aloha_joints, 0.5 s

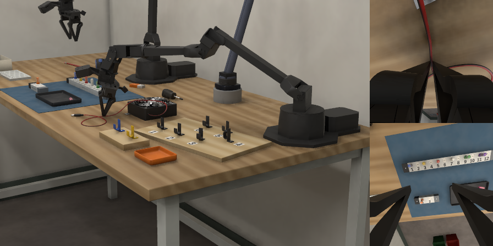R joints 0 -3 98 0 87 1, 395 -470 197, -4 0 -100, 3 100 0, 66. L joints 52 59 35 -5 73 34, 460 -23 12, 21 -14 -97, 34 94 -6, 4. Camera 1175 1766 513, -47 -84 -27, -87 49 -1
[0.914, 1.031, 0.605, -0.082, 1.271, 0.593, 0.06, 0.001, -0.051, 1.717, -0.002, 1.514, 0.026, 1.00]

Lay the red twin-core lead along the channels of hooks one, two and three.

[0.914, 1.032, 0.606, -0.083, 1.257, 0.588, 0.00, 0.001, -0.051, 1.717, -0.001, 1.514, 0.026, 1.00]
